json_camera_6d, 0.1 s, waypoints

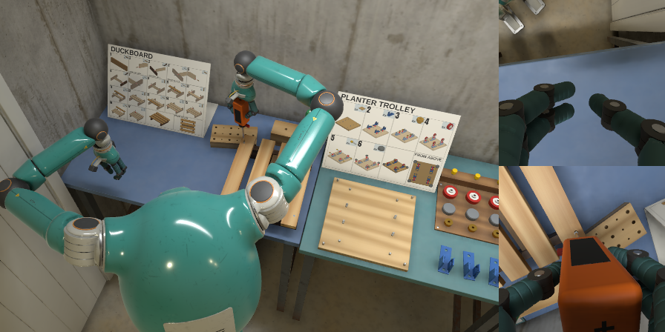R -24 -187 1662, -5 56 82, -79 -53 31, 35, tips 0 -22 142, 12 30 147, -12 30 147. L -470 22 1657, 0 57 82, -89 -37 26, 13, tips 0 15 146, 12 -14 147, -12 -14 147. Base. Camera 1483, -1 -59 -81
{"right": {"position": [-0.024, -0.187, 1.662], "rotation": [-0.615, 0.631, -0.473, -0.787, -0.532, 0.313], "gripper": 0.035, "thumb": [0.000, -0.022, 0.142], "index": [0.012, 0.030, 0.147], "middle": [-0.012, 0.030, 0.147]}, "left": {"position": [-0.470, 0.022, 1.657], "rotation": [-0.458, 0.729, -0.509, -0.889, -0.374, 0.265], "gripper": 0.013, "thumb": [0.000, 0.015, 0.146], "index": [0.012, -0.014, 0.147], "middle": [-0.012, -0.014, 0.147]}, "base": [0.000, 0.000, 0.000]}

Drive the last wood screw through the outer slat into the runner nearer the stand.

{"right": {"position": [-0.022, -0.179, 1.674], "rotation": [-0.625, 0.620, -0.474, -0.779, -0.532, 0.330], "gripper": 0.021, "thumb": [0.000, 0.010, 0.127], "index": [0.012, -0.004, 0.135], "middle": [-0.012, -0.004, 0.135]}, "left": {"position": [-0.470, 0.021, 1.658], "rotation": [-0.458, 0.728, -0.510, -0.889, -0.374, 0.264], "gripper": 0.013, "thumb": [0.000, 0.016, 0.146], "index": [0.012, -0.014, 0.147], "middle": [-0.012, -0.014, 0.146]}, "base": [0.000, 0.000, 0.000]}
